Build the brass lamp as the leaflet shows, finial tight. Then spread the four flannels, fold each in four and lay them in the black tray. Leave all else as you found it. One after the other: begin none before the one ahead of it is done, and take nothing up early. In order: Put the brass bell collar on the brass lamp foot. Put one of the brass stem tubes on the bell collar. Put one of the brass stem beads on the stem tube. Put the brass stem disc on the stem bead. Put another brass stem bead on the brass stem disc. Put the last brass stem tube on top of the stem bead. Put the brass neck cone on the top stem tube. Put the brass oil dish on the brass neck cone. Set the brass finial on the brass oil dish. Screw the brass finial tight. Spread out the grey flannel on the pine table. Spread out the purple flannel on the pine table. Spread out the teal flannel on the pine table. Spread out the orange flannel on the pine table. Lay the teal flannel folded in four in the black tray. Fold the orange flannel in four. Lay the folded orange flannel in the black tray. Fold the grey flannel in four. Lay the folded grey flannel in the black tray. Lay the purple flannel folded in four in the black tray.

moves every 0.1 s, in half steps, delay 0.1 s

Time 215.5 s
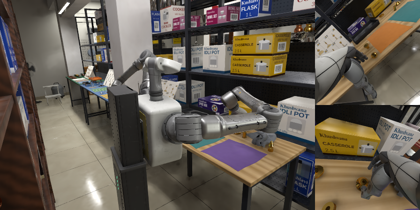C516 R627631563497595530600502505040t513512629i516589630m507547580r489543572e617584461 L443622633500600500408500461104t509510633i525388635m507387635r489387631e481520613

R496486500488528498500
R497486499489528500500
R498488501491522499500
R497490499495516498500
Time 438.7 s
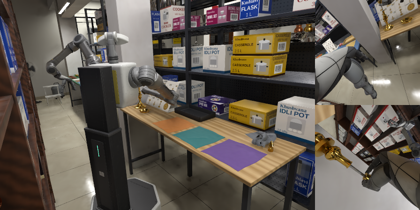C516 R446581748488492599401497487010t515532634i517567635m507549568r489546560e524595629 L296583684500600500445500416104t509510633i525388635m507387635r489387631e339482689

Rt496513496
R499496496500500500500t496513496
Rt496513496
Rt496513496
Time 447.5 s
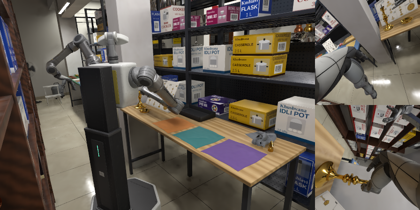C516 R452602720501541591402484508029t514520634i516582636m507547580r489544571e527612609 L296583684500600500445500416104t509510633i525388635m507387635r489387631e339482689

R506518483474514510500
R507518484473514508500
R507516484473514508500
R507516484473514508500
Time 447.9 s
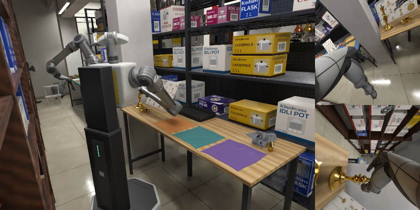C516 R453607716506559581405480522029t514520634i516582636m507547580r489544571e524615609 L296583684500600500445500416104t509510633i525388635m507387635r489387631e340482689

R507518484475514508500
R509518484475514508500
R509518484473514508500
R507516484474514510500e503492512
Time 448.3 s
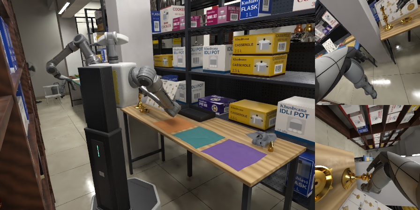C516 R455612713510574566409479536029t514520634i516582636m507547580r489544571e521616610 L296583684500600500445500416104t509510633i525388635m507387635r489387631e340482689

R507516486474514510500e512484515
R509518486475514508500e505488513
R509518486475514508500e495496509
R507518486473514508500
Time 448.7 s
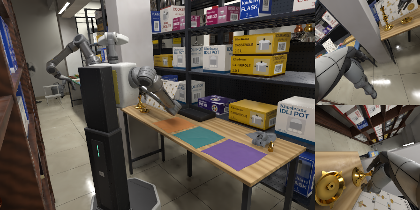C516 R457617710510586550415482550029t514520634i516582636m507547580r489544571e522614611 L296583684500600500445500416104t509510633i525388635m507387635r489387631e340482689

R507518484474514510500
R509518486474514510500e511484511
R509520486473514508500e521474515
R510520487475512508500e511484513
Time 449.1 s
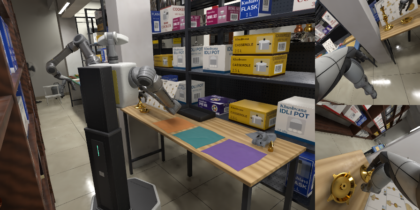C516 R458622706508595530422487562029t514520634i516582636m507547580r489544571e524611613 L296583684500600500445500416104t509510633i525388635m507387635r489387631e340482689

R509520486476514510500
R509518486474514510500
R509520486473514508500
R508518488477512507500
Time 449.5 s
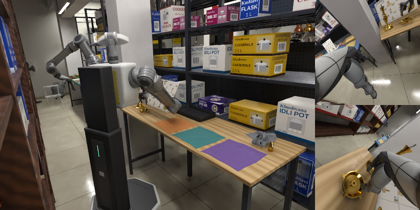C516 R460627703503599510430495571029t514520634i516582636m507547580r489544571e523611614 L296583684500600500445500416104t509510633i525388635m507387635r489387631e340482689

R506514489481510505500
R505508491487506505500
hold
R501500497
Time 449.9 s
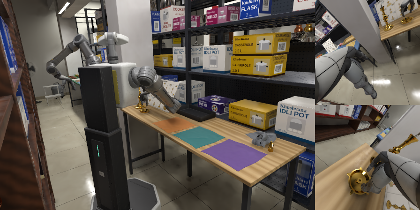C516 R461630701500600500434500575029t514520634i516582636m507547580r489544571e523611614 L296583684500600500445500416104t509510633i525388635m507387635r489387631e340482689

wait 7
Rt499495501i501507501m500500509
Rt497485502i503517502m499509531
Rt496476500i506524500m498538550
Rt496476498i508522498m499554544
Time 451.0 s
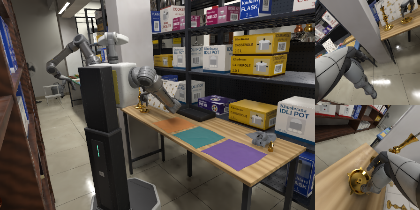C516 R461630701500600500434500575046t512510636i518595638m506550601r489544571e523611614 L296583684500600500445500416104t509510633i525388635m507387635r489387631e340482689

Rm501555522
Rm502530504
Rm502515500
hold
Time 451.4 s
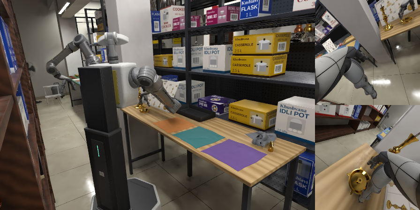C516 R461630701500600500434500575104t509490633i525612635m507609635r489544571e523611614 L296583684500600500445500416104t509510633i525388635m507387635r489387631e340482689

R502500499t501504500i501498500m500495500
R502502499t501508501i501494501m500489500
R499502498t502510500i500492500m500488500
R499504498t502510500i500490500m500490500
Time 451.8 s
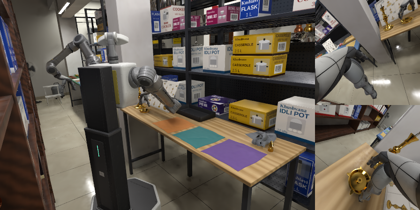C516 R461630701500600500434500575093t510496634i526607636m507604635r489544571e523611614 L296583684500600500445500416104t509510633i525388635m507387635r489387631e340482689

R499506498t502510500i500490500m500490500
R500508500t502510500i500490500m500490500
R500508500t502511500i500490500m500489500
R501508497t502511500i500489500m500489500
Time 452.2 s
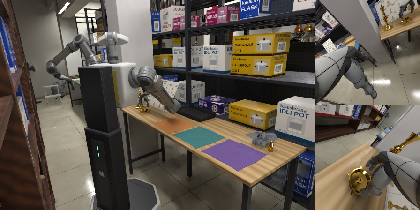C516 R461632702500600500434500575068t512509634i526594636m507591635r489544571e522612614 L296583684500600500445500416104t509510633i525388635m507387635r489387631e340482689

R501508497t502511500i500489500m500489500
R500508500t502510501i500489500m500495500e505494502
R500506500i500495500m500495500e510488504
R502506499t500502500i500495500m500497500e513486506
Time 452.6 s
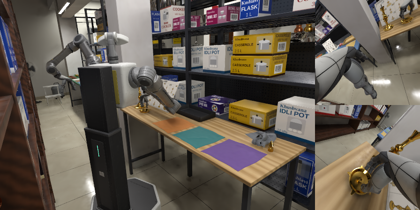C516 R461634702500600500434500575042t514522634i526581636m507580635r489544571e523611614 L296583684500600500445500416104t509510633i525388635m507387635r489387631e340482689

R499508498i500498500m500499500e510490504
R499508498t500505499i500495499m500498499r500500499
R501506497t500500499i500499500m500499500r500499500
R501506497t500504499i500497499m500497499
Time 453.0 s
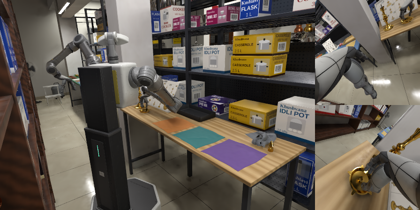C516 R461636702500600500434500575036t514525634i526576635m507577635r489544571e525610614 L296583684500600500445500416104t509510633i525388635m507387635r489387631e340482689

R500508500t500499500i500501500m500500501r500500501
R499508498t500500501
R501508497
R501508497
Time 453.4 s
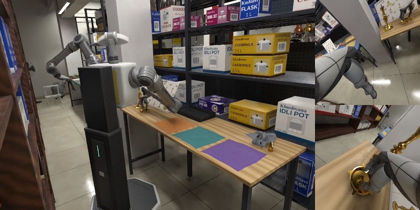C516 R461638702500600500434500575036t514525634i526577635m507577636r489543572e524611613 L296583684500600500445500416104t509510633i525388635m507387635r489387631e340482689

R499506498
R499506498
R501508497
R501508497
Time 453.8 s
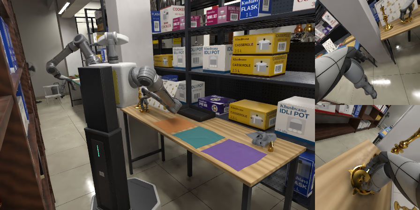C516 R461640703500600500434500575036t514525634i526577635m507577636r489544572e524612613 L296583684500600500445500416104t509510633i525388635m507387635r489387631e340482689

R501508497
R499506498
R499506498
R501508497
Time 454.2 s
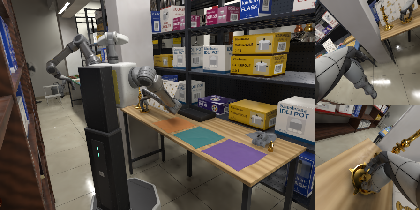C516 R461642703500600500434500575036t514525634i526577635m507577636r489544572e523612612 L296583684500600500445500416104t509510633i525388635m507387635r489387631e340482689

R501508497
R501504497
R499502498
hold
